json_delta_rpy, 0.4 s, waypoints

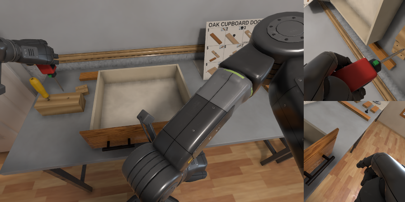R 238 -58 151, 21 9 -97, 37 -93 0, 72, tips 15 -13 123, 15 106 124, 7 43 74, -10 40 66, -21 39 59. L 520 448 261, 66 50 -56, -44 86 25, 14, tips 21 -32 123, 24 -74 126, 5 -49 111, -10 -37 102, -21 -40 100. Base. Head 5 48. Camera 88 10 582, 64 6 -77, 9 -100 0

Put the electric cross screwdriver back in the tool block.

{"right": {"position": {"x": 0.1, "y": 0.2, "z": 0.0}, "rotation": {"roll": -0.6, "pitch": -0.3, "yaw": 0.0}, "grip": 0.76, "thumb": {"thumb_x": 0.0, "thumb_y": 0.0, "thumb_z": 0.2}, "index": {"index_x": 0.3, "index_y": 0.3, "index_z": -0.4}, "middle": {"middle_x": 0.0, "middle_y": 0.2, "middle_z": -0.4}, "ring": {"ring_x": -0.1, "ring_y": -0.1, "ring_z": 0.0}, "little": {"little_x": -0.3, "little_y": 0.0, "little_z": -0.6}}, "left": {"position": {"x": -0.1, "y": 0.1, "z": -18.4}, "rotation": {"roll": -0.1, "pitch": 0.2, "yaw": -0.1}, "grip": 0.01, "thumb": {"thumb_x": -2.1, "thumb_y": -23.6, "thumb_z": -8.6}, "index": {"index_x": -0.9, "index_y": 10.4, "index_z": -1.0}, "middle": {"middle_x": 0.1, "middle_y": 5.9, "middle_z": -4.5}, "ring": {"ring_x": 0.1, "ring_y": 5.3, "ring_z": -7.1}, "little": {"little_x": 1.4, "little_y": 0.5, "little_z": -0.8}}, "base": {"forward": -0.2, "left": 0.0, "turn_left": 0.0}}
